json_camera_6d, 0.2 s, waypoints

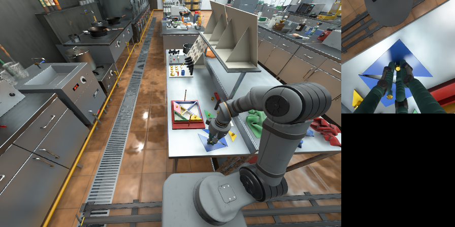R 256 182 725, 0 67 74, -96 19 -18, 15. Base. Camera 1511, 0 -66 -75
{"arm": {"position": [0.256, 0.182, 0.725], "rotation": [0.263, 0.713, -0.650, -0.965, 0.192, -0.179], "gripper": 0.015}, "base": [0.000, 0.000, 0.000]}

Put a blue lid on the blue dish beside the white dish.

{"arm": {"position": [0.257, 0.175, 0.720], "rotation": [0.258, 0.714, -0.650, -0.966, 0.189, -0.176], "gripper": 0.008}, "base": [0.000, 0.000, 0.000]}
